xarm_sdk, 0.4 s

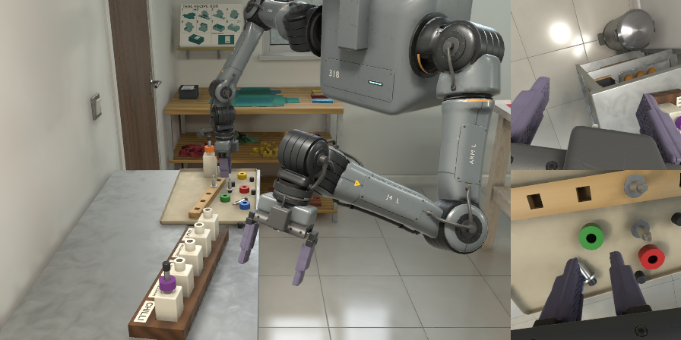R 81 -611 961, -1 0 -100, -70 -71 0, 30. L 490 220 1142, 33 1 -94, 50 -85 17, 94. Camera 967 874 1640, -52 -77 -36, -82 57 -1
right.set_servo_cartesian([80.6, -610.6, 961.3, 179.9, 0.5, -44.6])
right.set_gripper_position(275)
left.set_servo_cartesian([489.6, 219.8, 1142.4, 170.0, -16.7, 33.3])
left.set_gripper_position(850)

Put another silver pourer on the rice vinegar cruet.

right.set_servo_cartesian([38.1, -658.6, 941.1, 179.8, 0.0, -40.4])
left.set_servo_cartesian([489.7, 219.8, 1142.3, 170.0, -16.7, 33.3])
